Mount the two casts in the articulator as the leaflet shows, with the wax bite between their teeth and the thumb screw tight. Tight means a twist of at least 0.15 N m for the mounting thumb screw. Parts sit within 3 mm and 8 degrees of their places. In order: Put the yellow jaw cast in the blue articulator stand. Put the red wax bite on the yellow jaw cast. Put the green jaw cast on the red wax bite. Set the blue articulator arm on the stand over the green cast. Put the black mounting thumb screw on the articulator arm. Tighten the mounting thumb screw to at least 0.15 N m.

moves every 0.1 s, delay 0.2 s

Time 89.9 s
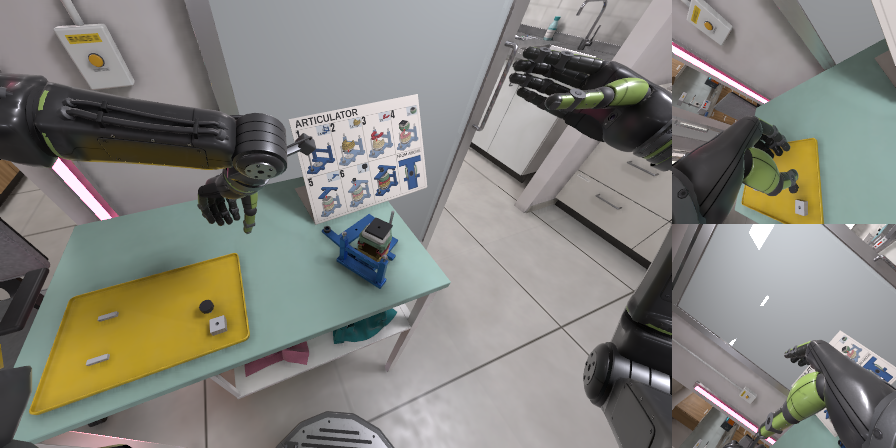C546 R563526339402491517518489598096t515488623i521606624m504606625r487607622l472604602e605601271 L453589340487599489575503434029t515475625i521432625m504431625r487430621l472428609e411523305

B495519500
B498509500
hold
hold
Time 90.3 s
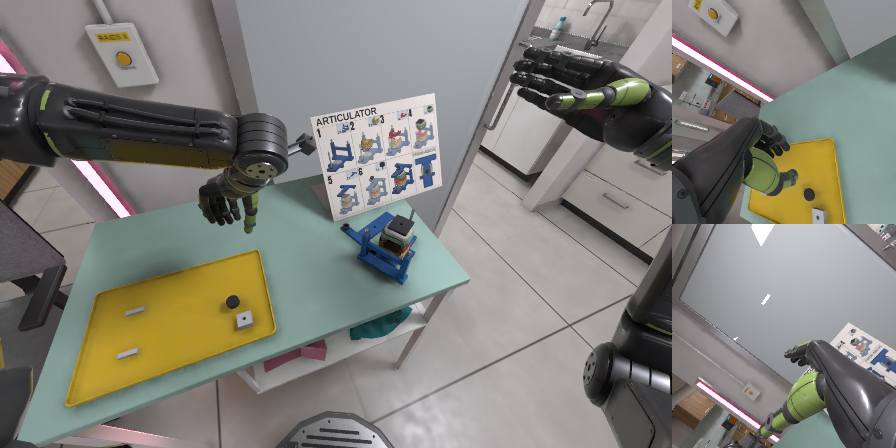C546 R564526339402491517518488598096t515488623i521606624m504606625r487607622l472604602e603601271 L453589340487599489575503434029t515475625i521432625m504431625r487430621l472428609e409523304

hold
hold
hold
hold
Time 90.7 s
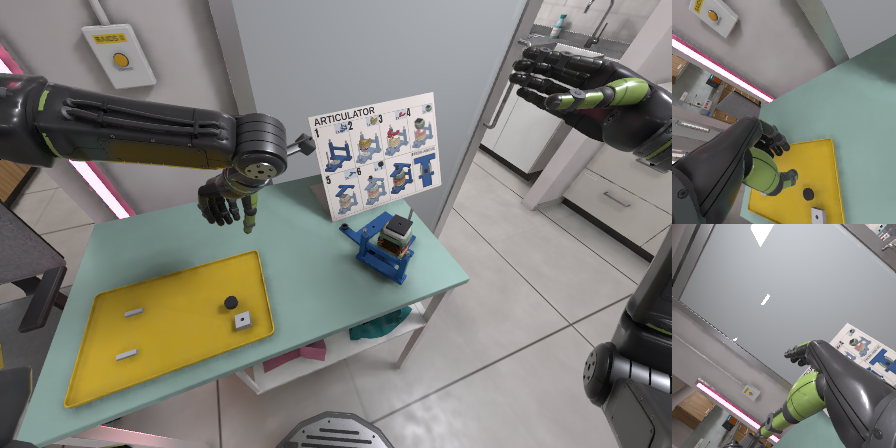C546 R563527339402490517518489598096t515488623i521606624m504606625r487607622l472604602e600601270 L452589340486598489575503434029t515475625i521432625m504431625r487430621l472428609e406523304

L499499499
hold
hold
L501500503501500497500t500503500i500497500m500497500r500498500l501497500
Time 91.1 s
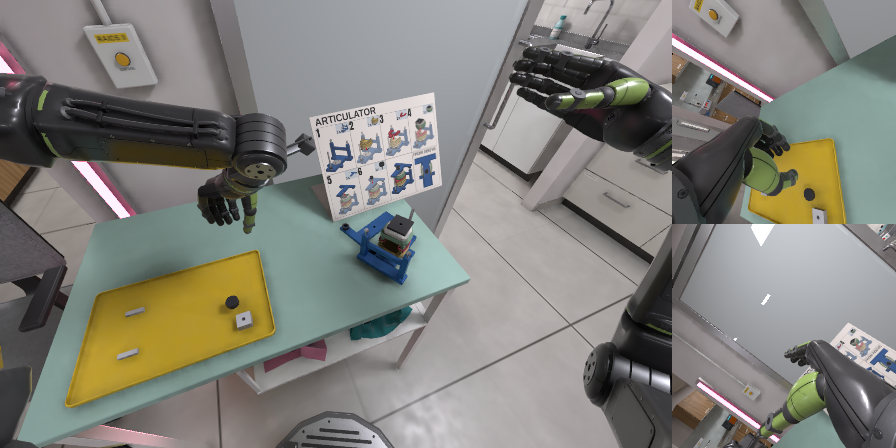C546 R563526339402491517518489598096t515488623i521606624m504606625r487607622l472604602e601601270 L452589340487599489575503434029t515475625i521432625m504431625r487430621l472428609e407523304

L502502508502500494500t500510500i500489500m500489500r500490500l501490500
L503505515503500490500m500490500
L505508523504501486500
L508511530505501481500
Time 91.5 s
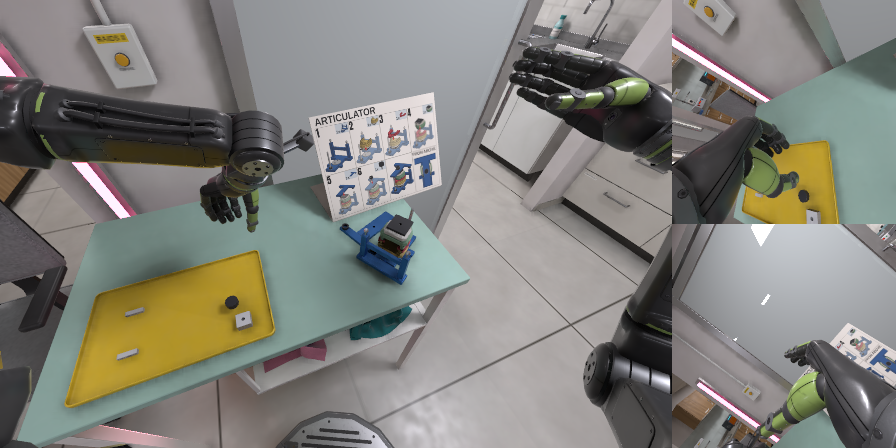C546 R563526339402491517518489598096t515488623i521606624m504606625r487607622l472604602e601601270 L453589343493599491575499434042t515481625i521425625m504424625r487424621l473422610e406524304

L510512536506501477500
L510514538506500475500e486521497
L510514538507500475500
L511514538507501475500
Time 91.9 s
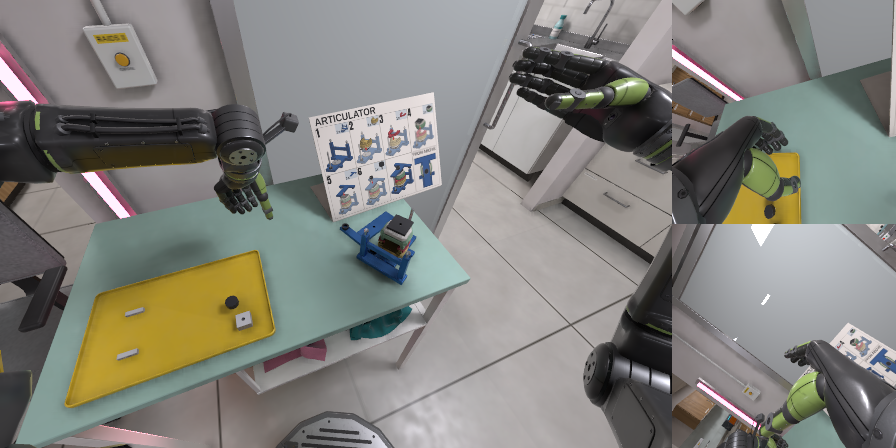C546 R563526339402491517518489598096t515488623i521606624m504606625r487607622l472604602e601601270 L459595357522598497571482432049t515485625i521421625m504421625r487420621l473419609e400531303

L511514538507501475500
L511515539507500475500
L511516539507500475500
L511516539507500475500e506529506
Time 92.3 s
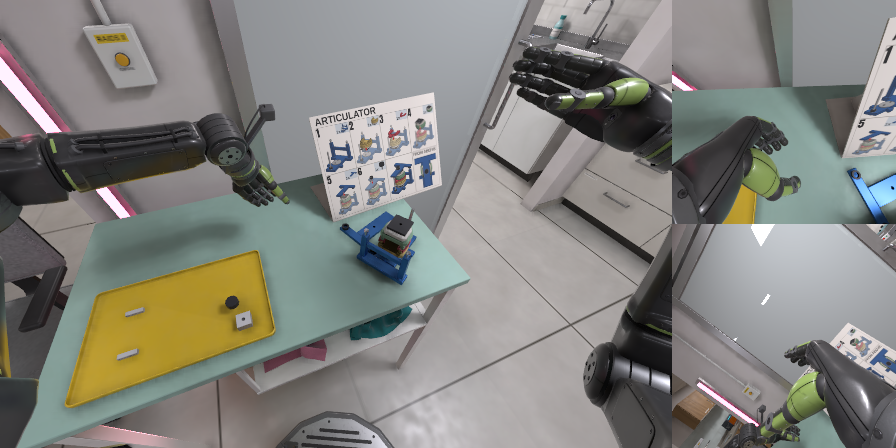C546 R563526339402491517518489598096t515488623i521606624m504606625r487607622l472604602e601601270 L466601374556583504560463429049t515485625i521421625m504421625r487420621l473419609e396541302

L511516538507500476500e510530507
L510513533507500479500e513530508
L508511527506500483500
L506507519504500488500
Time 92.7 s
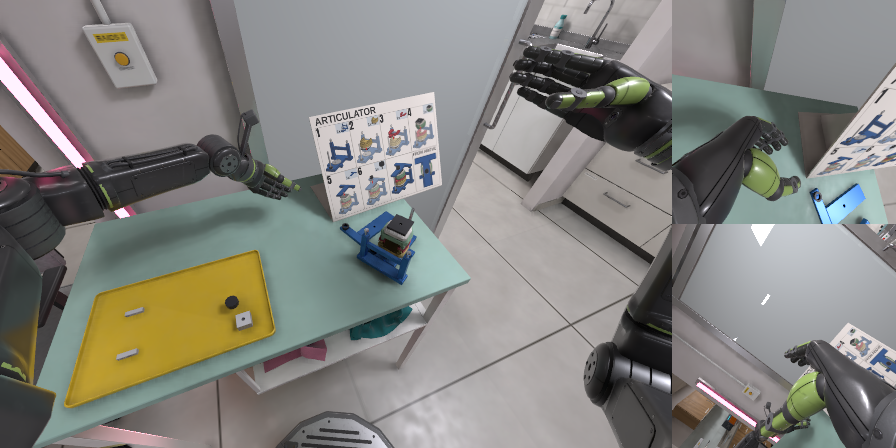C546 R563526339402491517518489598096t515488623i521606624m504606625r487607622l472604602e601601270 L472607391581558509543450425049t515485625i521421625m504421625r487420621l473419609e399554305

L504505511503499492500
L503502505
hold
L500498499
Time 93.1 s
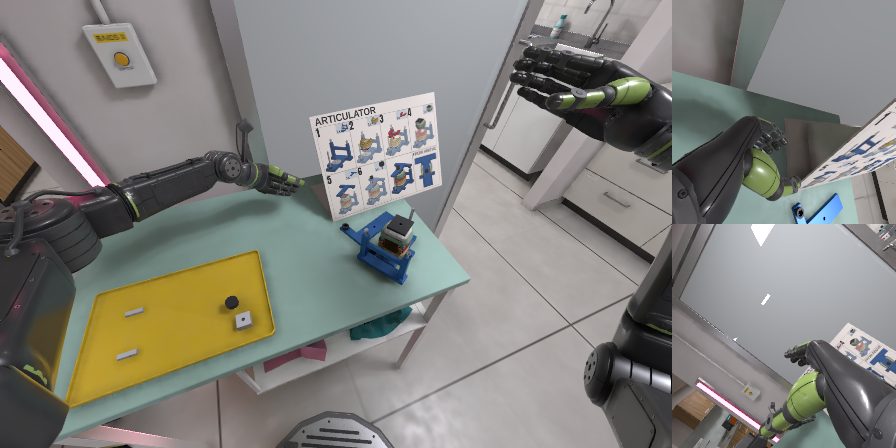C546 R563526339402491517518489598096t515488623i521606624m504606625r487607622l472604602e601601270 L475610399590543511535448422049t515485625i521421625m504421625r487420621l473419609e403564306

hold
hold
hold
hold
L500498499
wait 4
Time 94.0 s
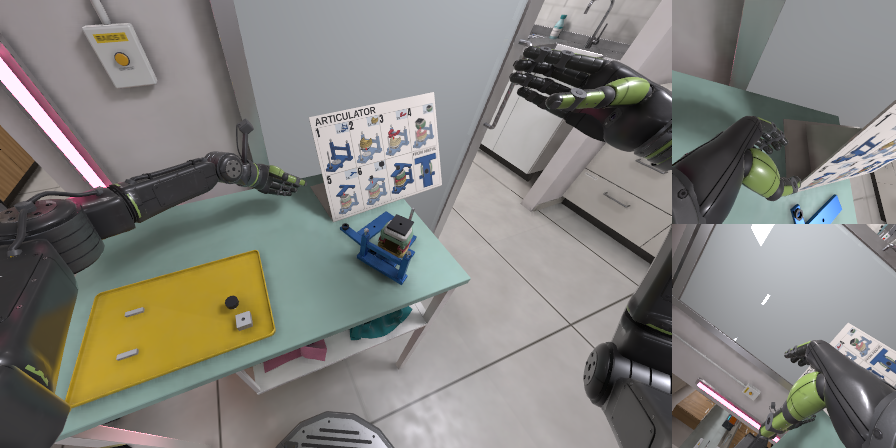C546 R563526339402491517518489598096t515488623i521606624m504606625r487607622l472604602e601601270 L475610399590543512535448422049t515485625i521421625m504421625r487420621l473419609e404564307

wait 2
L503498498
L507498498
L512498498
L517497498501500500500
L520497498
L520497499501500500500t500493500i500506500m500506500r500506500l500504500
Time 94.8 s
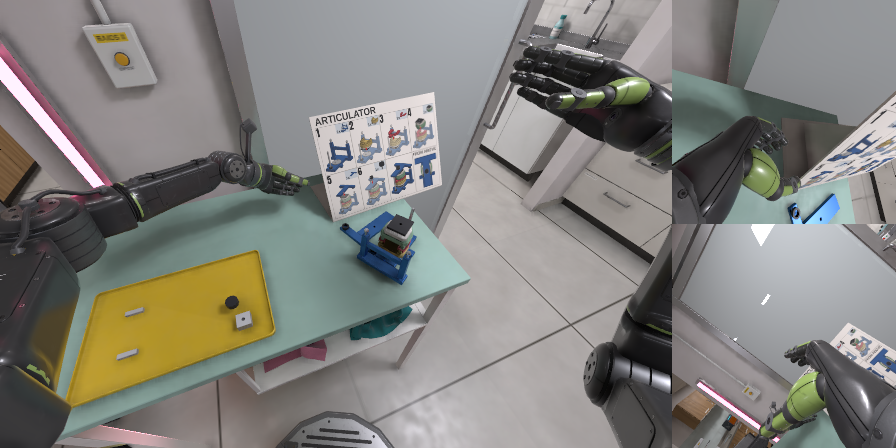C546 R563526339402491517518489598096t515488623i521606624m504606625r487607622l472604602e601601270 L478609399590543512535448422049t515485625i521421625m504421625r487420621l473419609e405564307

L518498501i500511500m500511500r500511500l500510500
L516498504501500500500t500493500m500507500r500506500l500510500
L515498505t500495500i500505500m500505500r500505500l500503500
L514498505t500497499i500501500m500501500l500502500
